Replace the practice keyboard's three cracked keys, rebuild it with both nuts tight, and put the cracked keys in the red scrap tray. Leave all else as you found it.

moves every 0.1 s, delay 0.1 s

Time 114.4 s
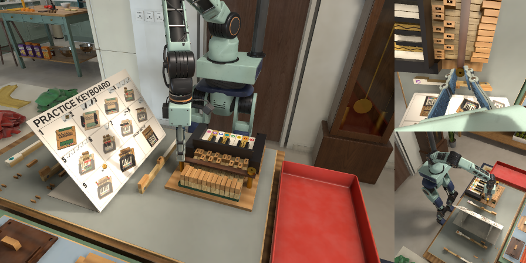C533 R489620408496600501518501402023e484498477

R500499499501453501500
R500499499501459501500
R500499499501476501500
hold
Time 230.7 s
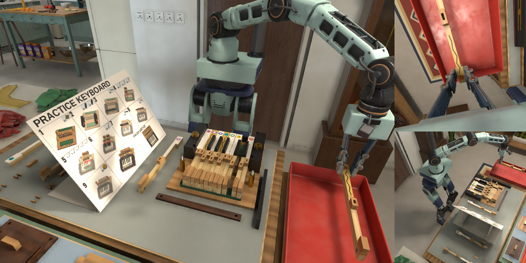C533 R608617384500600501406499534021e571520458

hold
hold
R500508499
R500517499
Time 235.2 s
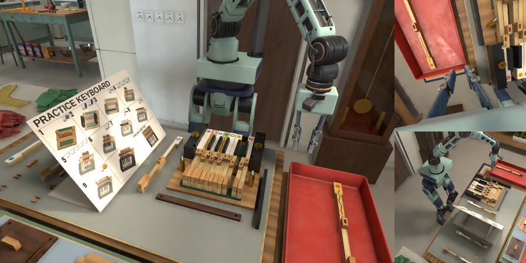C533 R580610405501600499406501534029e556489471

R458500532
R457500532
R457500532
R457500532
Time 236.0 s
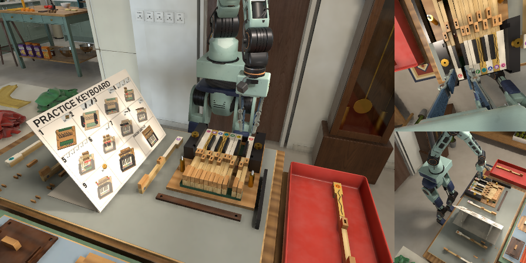C533 R540610435500600500405500533029e536470488

R461511529
R473521520
R486526510500500500500
R496518504
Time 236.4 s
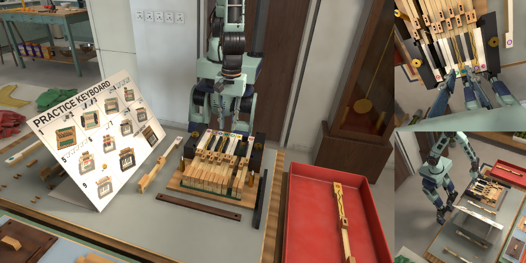C533 R528618444501600500405501532029e530471486

R499506501
hold
hold
R500506499
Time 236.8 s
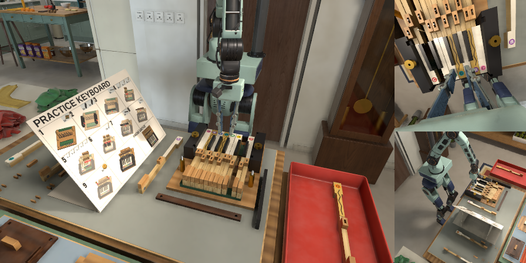C533 R528620445500600500405500532029e530472485

R501512500
R501512500
R500510500
R500508500
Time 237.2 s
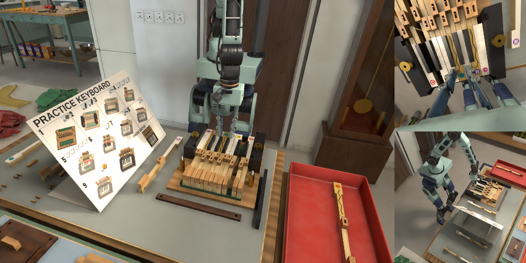C533 R528625445500600500405500532029e530475481

R500507500
R500505500
R500502500
hold
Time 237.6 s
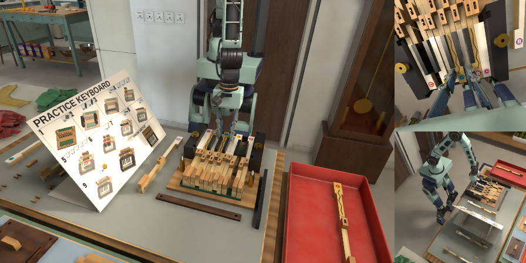C533 R528627445500600500405500532029e530476480

R500500500500500500481
hold
hold
hold
hold
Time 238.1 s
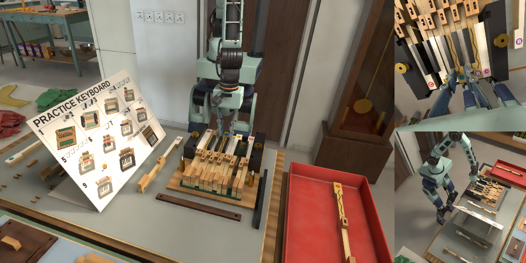C533 R528627445500600500405500532022e530476480

hold
hold
hold
R500491500
R500482500
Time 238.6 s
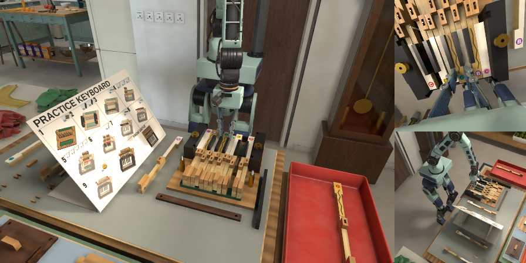C533 R528626445500600500405500532021e530475481

R500477500
R501477499
R506473495
R514470489
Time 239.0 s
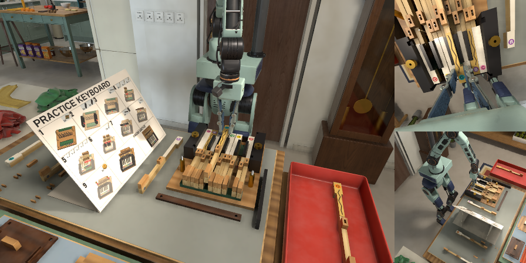C533 R529616444500600500405500532021e530469489

R526478478
R537491470
R542499465500501500500
R543500465
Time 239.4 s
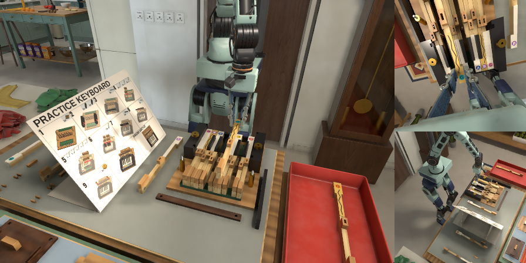C533 R539609436500600500405500532021e535469489

R542500466
R542500466
R542500465
R543500465
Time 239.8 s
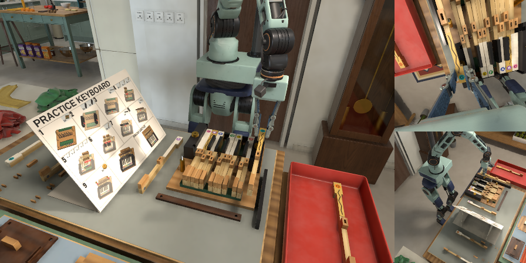C533 R557609420500600501406499533021e544476480

R542500466
R542500466499501500500
R542500465
R542501465499500499500
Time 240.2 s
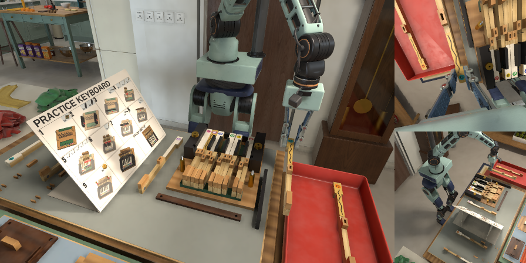C533 R576609405499600501406499534021e554487472

R541504466
R538510468
R526520478
R513525488
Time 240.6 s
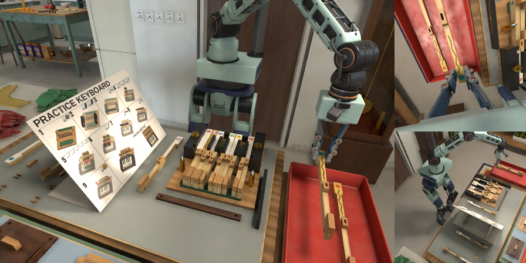C533 R595612389499600501406499534021e565507461

R503517495498501499500
hold
hold
R500499500
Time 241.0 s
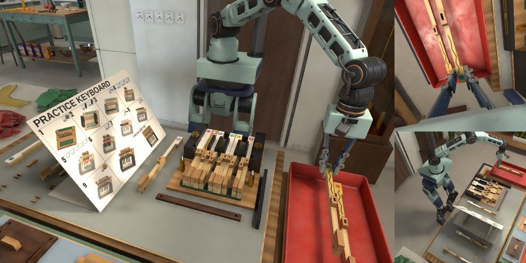C533 R597618388500600500406500534021e565510460

R500501500
R500508500
R500516500
R501523500
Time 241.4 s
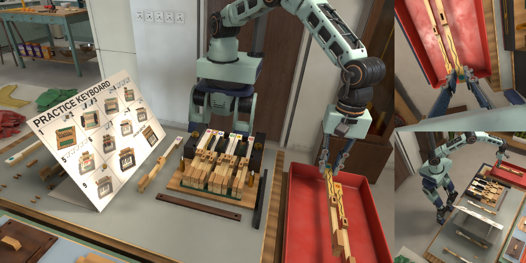C533 R597619388500600500406500534021e565511460

R500526500
R500525500
R500520500
R500511500
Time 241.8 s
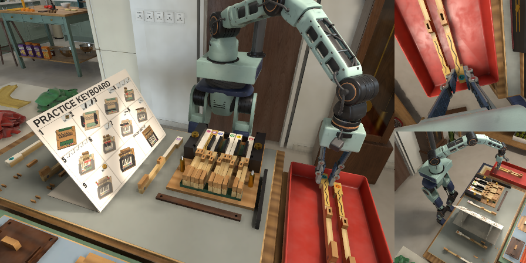C533 R597631388500600500406500534021e566518457

hold
hold
hold
hold
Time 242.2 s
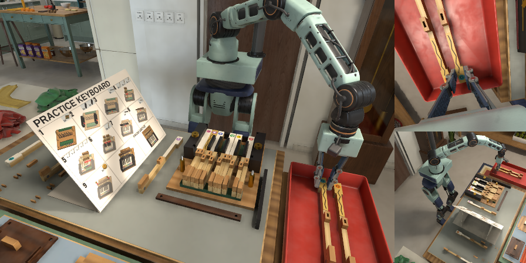C533 R597633388500600500406500534021e567519457

R500501500
R500503500
R500505500
R500505500
R500505500
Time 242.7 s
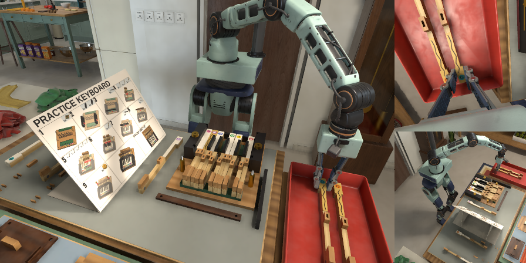C533 R597634388500600500406500534021e567520457

R500505500
R500500500500500500500
hold
hold
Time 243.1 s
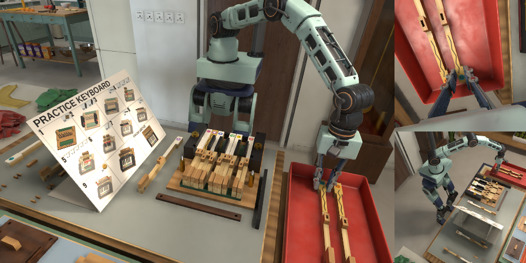C533 R597635388500600499406500534021e567520457

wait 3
R500500500500500500515
R500500500501500500510
hold
hold
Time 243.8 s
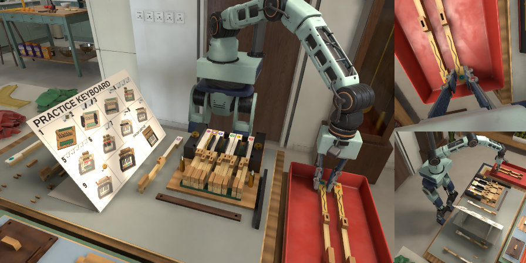C533 R597635388500600500406500534021e567520457

hold
hold
hold
hold
R500488500
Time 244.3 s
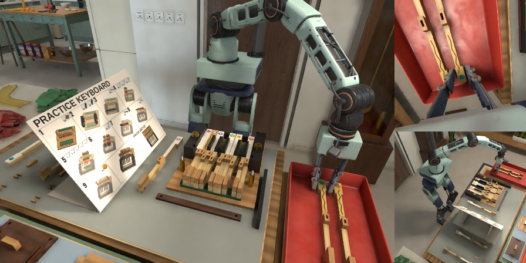C533 R597635388500600500406500534031e567520457

R500475500
R500467500
R498467502500499500503
R491463507500499500503
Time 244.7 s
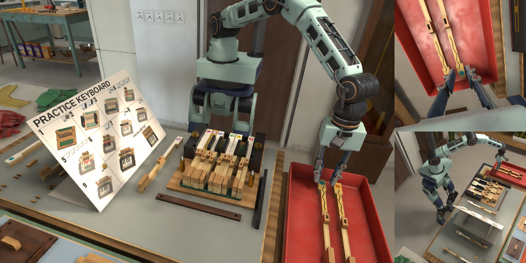C533 R597626388500600500406500534031e566515458

R482462513500500500497
R471472522
R463485528
R459494531
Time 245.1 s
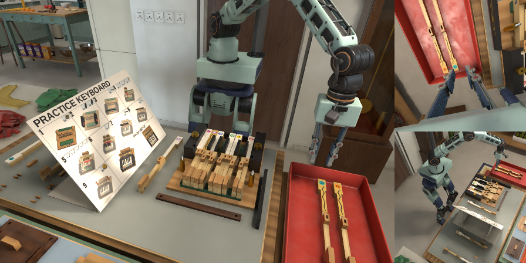C533 R590612393500600499406501534029e561499465

R457498532501499501500
R456500533
R458500532
R457500532
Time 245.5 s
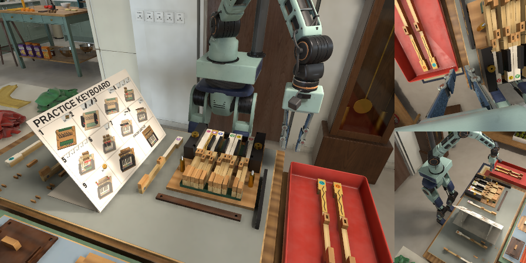C533 R569610409500600499406500533029e549482475

R457500531
R457500532
R457500532
R457500532500499501500
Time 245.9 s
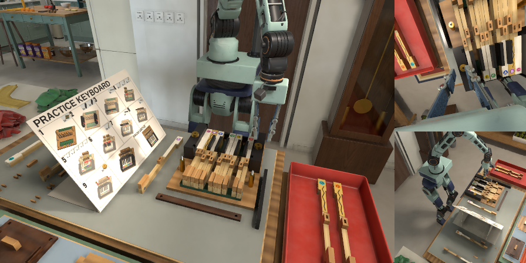C533 R550610423500600499406501533029e539474482

R457500532
R457500532
R457501532
R458505531
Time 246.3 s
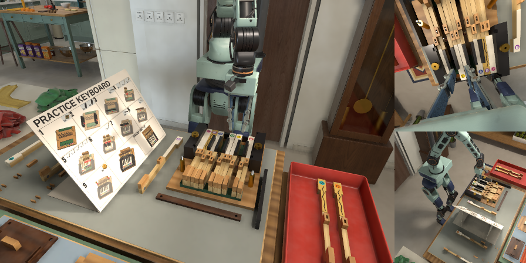C533 R532610437500600499405501532029e531469490

R461511529
R473520519
R486525510
R495518503
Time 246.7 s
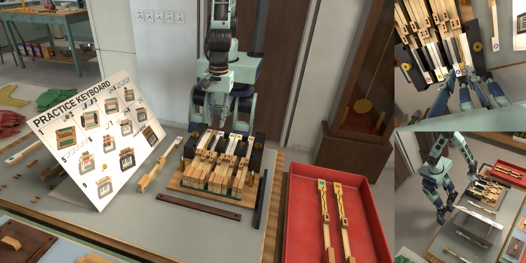C533 R518617448500600499405501533029e524470489

hold
hold
hold
R501507500
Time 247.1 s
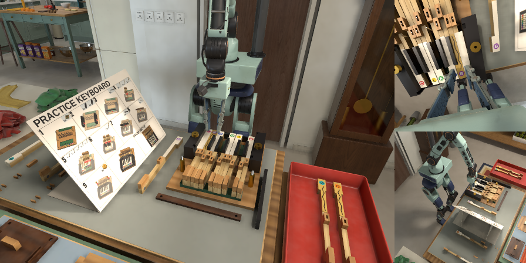C533 R517620448500600500405500533029e524471487

R501513500501499500500
R501513500
R500510500
R500508500
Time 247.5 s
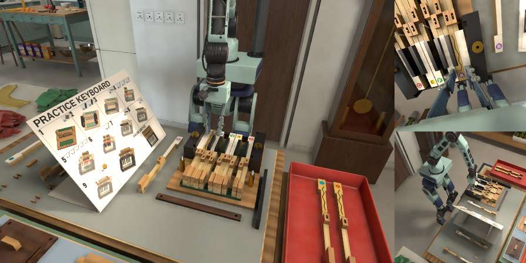C533 R517624448500600501405500532029e523474483

R500507500
R500505500
hold
R500500500500500500481
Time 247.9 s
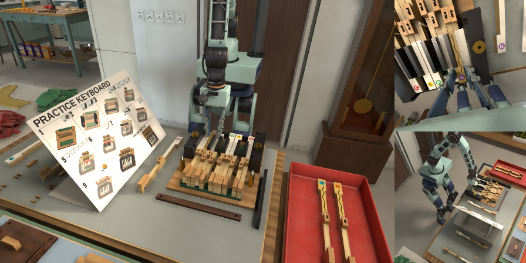C533 R517627448500600500405500532029e523475481

hold
hold
hold
hold
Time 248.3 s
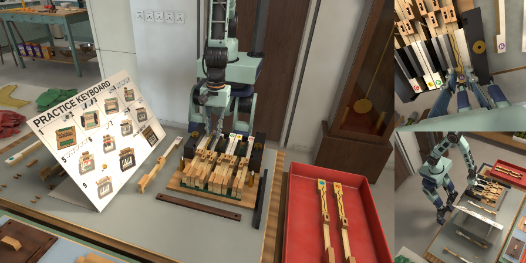C533 R517627448500600501405500532022e523475481

hold
hold
hold
R500491499
R500482499
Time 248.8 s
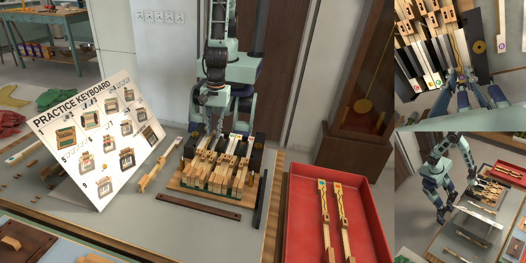C533 R517627448500600501405500532021e523475481

R500477500
R501477500
R506473495
R514471489
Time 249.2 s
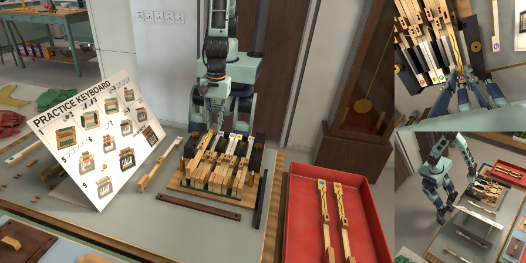C533 R518616448500600501405500532021e525469491

R526479479
R537491470
R542498466500501500500
R544500465
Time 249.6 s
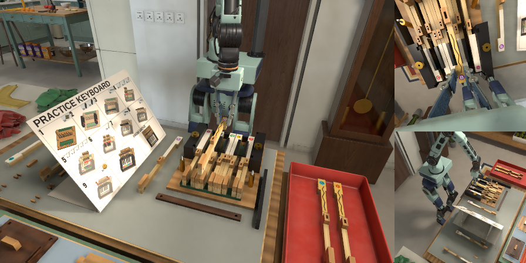C533 R528609440500600501405499532021e530468491

R543500466
R543500466
R543500466
R543500466
